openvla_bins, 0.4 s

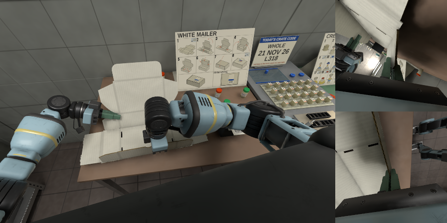R -42 137 534, -7 63 78, 22 77 -60, 3. L -218 19 608, 91 17 37, -25 -49 83, 5. Base. Head -15 52. Camera 1367, 0 -62 -79

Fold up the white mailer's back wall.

120 116 148 132 137 120 0 123 129 137 183 130 128 0 128 128 128 128 128
